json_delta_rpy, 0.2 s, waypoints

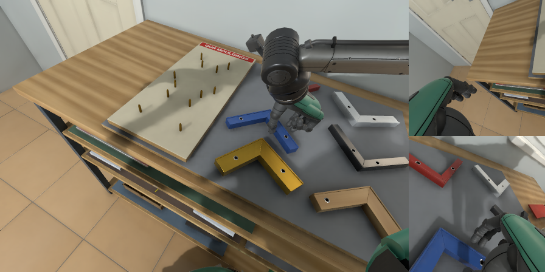R 422 -320 840, -1 0 -100, 1 -100 0, 40, tips 15 20 124, 24 74 125, 6 75 125, -10 41 66, -22 39 59. L 425 233 1021, 0 0 -100, -100 0 0, 96, tips 15 12 123, 21 -106 124, 4 -106 125, -12 -107 122, -28 -104 102. Base. Head -17 37. Camera 193 -25 1173, 58 -23 -78, -28 -96 8

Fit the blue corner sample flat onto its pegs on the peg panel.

{"right": {"position": {"x": -0.5, "y": 0.8, "z": -12.7}, "rotation": {"roll": 0.0, "pitch": 0.1, "yaw": 0.3}, "grip": 0.34, "thumb": {"thumb_x": 0.0, "thumb_y": 0.5, "thumb_z": -0.1}, "index": {"index_x": 0.0, "index_y": -1.8, "index_z": -0.7}, "middle": {"middle_x": 0.0, "middle_y": -1.6, "middle_z": 0.3}, "ring": {"ring_x": 0.0, "ring_y": 0.0, "ring_z": 1.0}, "little": {"little_x": 0.2, "little_y": -0.1, "little_z": 0.6}}, "left": {"position": {"x": 0.4, "y": 0.1, "z": -0.4}, "rotation": {"roll": 0.0, "pitch": -0.1, "yaw": 0.0}}, "base": {"forward": 0.0, "left": -0.2, "turn_left": 0.0}, "head": {"pan": 0.1, "tilt": 0.0}}
